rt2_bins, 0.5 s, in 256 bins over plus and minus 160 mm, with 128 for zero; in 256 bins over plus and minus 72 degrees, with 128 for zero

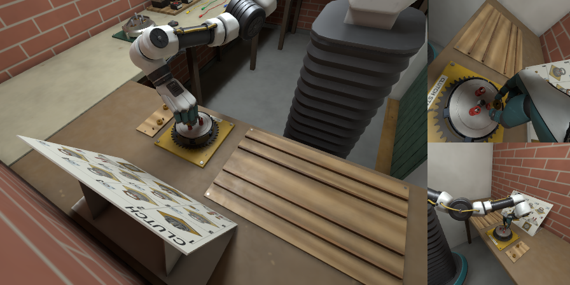R 551 -366 86, 0 0 -100, 17 98 0, 8, tips 15 30 125, 15 62 125, 6 43 74, -10 40 66, -21 39 60. Base. Camera 917 -17 558, -53 -38 -76, -52 85 -6

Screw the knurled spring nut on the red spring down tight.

0 128 128 128 128 127 103 255 130 144 121 131 113 121 128 128 124 128 128 124 129 129 125 128 128 128
